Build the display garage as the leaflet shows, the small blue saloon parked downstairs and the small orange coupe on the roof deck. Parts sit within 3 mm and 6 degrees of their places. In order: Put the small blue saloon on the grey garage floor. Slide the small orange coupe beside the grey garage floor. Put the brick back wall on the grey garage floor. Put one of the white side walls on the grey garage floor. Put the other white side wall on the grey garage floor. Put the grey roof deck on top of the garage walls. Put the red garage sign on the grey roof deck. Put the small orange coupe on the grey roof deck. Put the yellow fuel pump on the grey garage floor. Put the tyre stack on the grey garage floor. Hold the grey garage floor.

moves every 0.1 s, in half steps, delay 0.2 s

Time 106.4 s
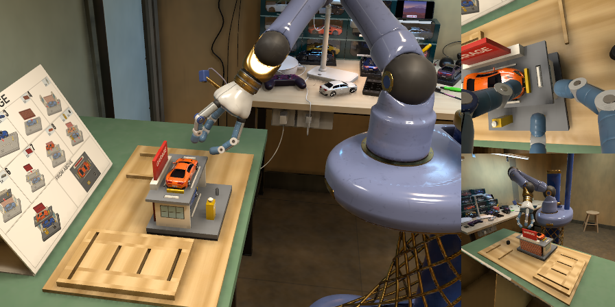C529 R485638511441578480560560553040t500472647i524514647m476514647e569562582

R475532598469516519500e580604544
R478552583475514517500e561612533
R484568564480512513500e542612521
R490566536488508507500e521594511
R497552512e509566505
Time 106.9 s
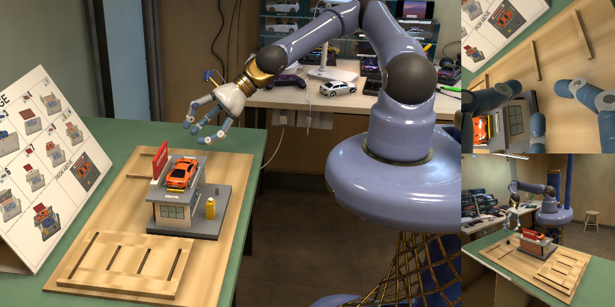C529 R478647534426561470555579526040t500472647i524514647m476514647e591587595

R500530503e501534502
R500510500e501508502
hold
hold
R492518496
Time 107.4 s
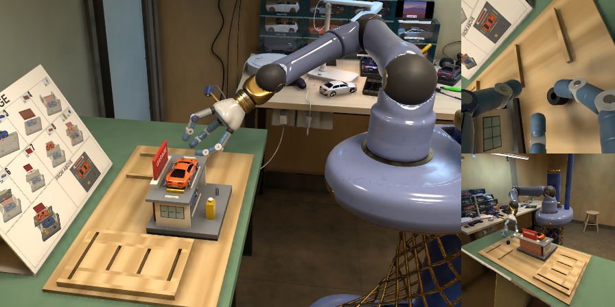C529 R477656537424558470554582522040t500472647i524514647m476514647e594601597

R485534491
R483540491
R485532494
R490520497
hold
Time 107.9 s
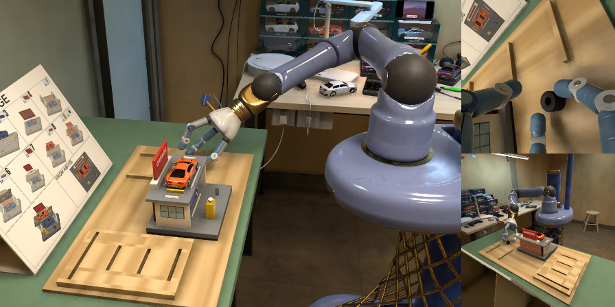C529 R475662536424558470554581522040t500472647i524514647m476514647e590607597

hold
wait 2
Rt500503500i498499500m503499500
Rt500505500i496497500m504498500
Rt500505500m504497500
Rt500505500i496497500m504497500
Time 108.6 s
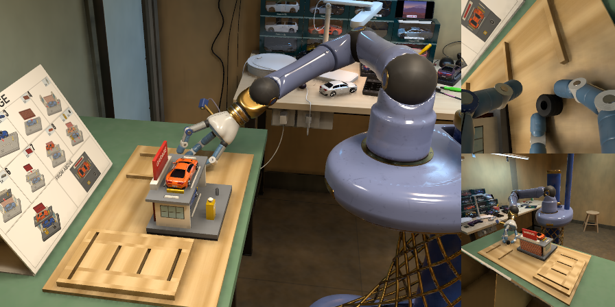C529 R474664535424558470554581522038t500473647i523513647m477513647e589609596

Rt500505500i495498500m504497500
Rt500501500i498500500m502499500
Rt500503499i494497498m506497498
Rt500506497i491495495m510495495
Rt500507496i489494494m511494494
